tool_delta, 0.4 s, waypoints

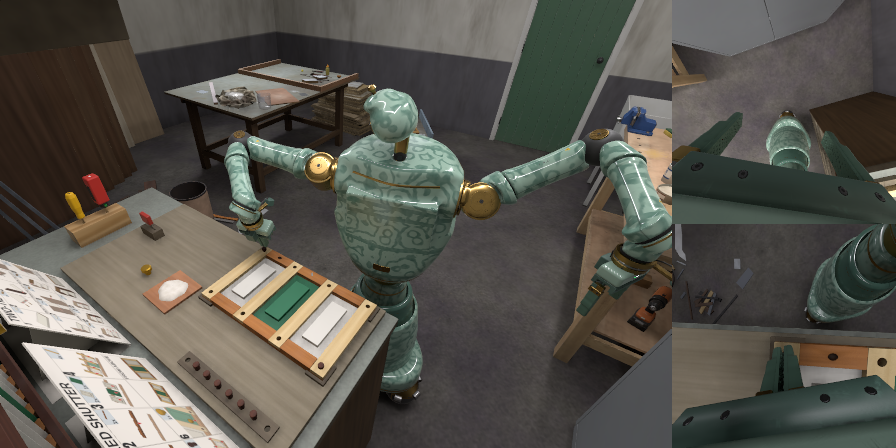R -238 753 879, 11 95 30, 94 0 -33, 3. L 629 609 513, 0 100 0, -91 0 -42, 110. Base. Camera 827, 1 61 80, 100 -1 0

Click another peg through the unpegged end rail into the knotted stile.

R495499516500500500504 L500500500 B500500500
